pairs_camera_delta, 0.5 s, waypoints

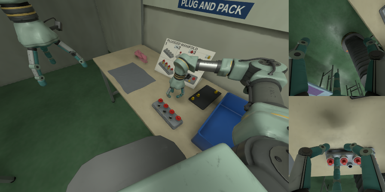R 196 -11 687, 1 64 77, -1 77 -64, 43, tips 0 -30 146, 25 15 147, -25 15 146. L -315 -104 382, 0 67 75, 94 -25 23, 142, tips 0 82 147, 71 -41 147, -71 -41 147. Base. Head -20 48. Camera 601, 0 -67 -75

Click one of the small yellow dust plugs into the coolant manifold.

R: position x=+148 y=+3 z=+43 rotation rx=-1.6 ry=-1.0 rz=-0.7 grip=+1 thumb thumb_x=+0 thumb_y=+0 thumb_z=+0 index index_x=+0 index_y=+0 index_z=+0 middle middle_x=+0 middle_y=+1 middle_z=+0 | L: position x=+0 y=+0 z=+0 rotation rx=-0.1 ry=+0.0 rz=+0.0 | base forward=+0 left=+0 turn_left=+0.0
